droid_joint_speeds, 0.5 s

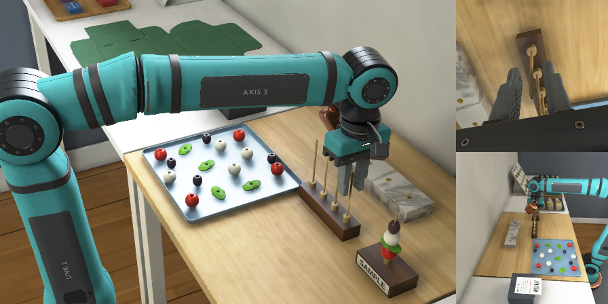R joints 15 -11 105 0 86 -106, 524 -128 116, 0 0 -100, -100 0 0, 24. Camera -93 -864 834, 37 74 -57, 90 -44 0

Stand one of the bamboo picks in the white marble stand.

[0.00, 0.00, 0.01, 0.00, 0.00, 0.00, 1.00]
